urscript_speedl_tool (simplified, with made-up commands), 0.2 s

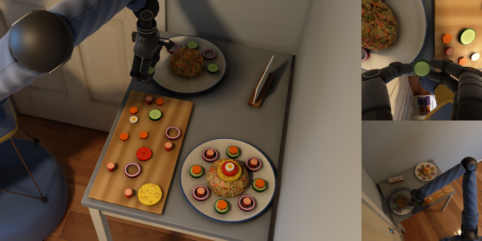R -86 1114 1026, 0 100 -2, -37 -2 -93, 32, tips 0 -29 158, 15 25 160, -15 26 160. Base. Camera 1181, 1 80 60, 100 -2 0

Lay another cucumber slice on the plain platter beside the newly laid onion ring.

speedl(in_tool([-0.018, -0.222, 0.012, -0.01, 0.00, -0.57]), a=5)
rq_move(226)
set_thumb([0.000, 0.000, 0.000])
set_index([0.000, 0.000, 0.000])
set_middle([0.000, 0.000, 0.000])
set_base([0.000, 0.000, 0.00])
